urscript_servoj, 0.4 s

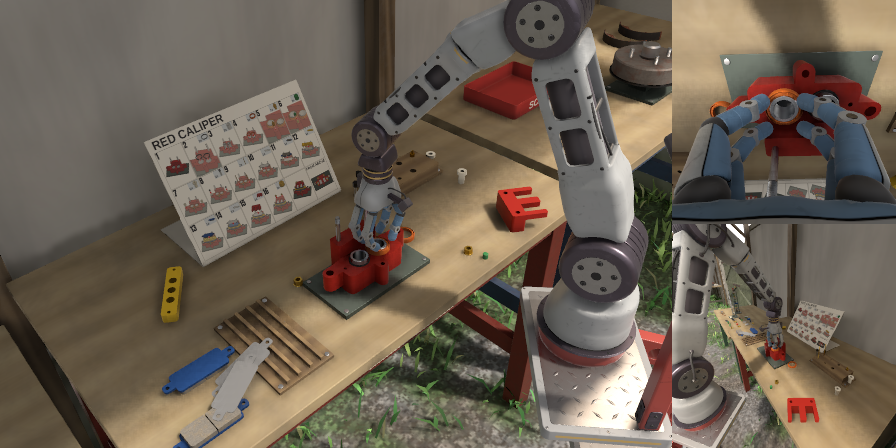R joints 23 16 123 0 41 -71, 703 -166 916, 1 0 -100, 66 75 0, 29, tips 19 -23 147, 18 22 147, -18 23 147, -18 -22 147. Torso joints 347. Base. Camera 626 873 1752, 12 -78 -61, -99 -12 -5
servoj([0.3930, 0.2775, 2.1469, 0.0021, 0.7120, -1.2393])
rq_move(196)
set_thumb([0.019, -0.023, 0.147])
set_index([0.018, 0.022, 0.147])
set_middle([-0.018, 0.023, 0.147])
set_ring([-0.018, -0.022, 0.147])
set_torso([0.347])
set_base([0.000, 0.000, 0.0000])

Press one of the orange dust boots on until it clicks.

servoj([0.3931, 0.2774, 2.1464, 0.0023, 0.7131, -1.2395])
rq_move(218)
set_thumb([0.018, -0.019, 0.147])
set_index([0.018, 0.019, 0.147])
set_middle([-0.018, 0.019, 0.147])
set_ring([-0.018, -0.019, 0.147])
set_base([0.000, 0.000, -0.0001])
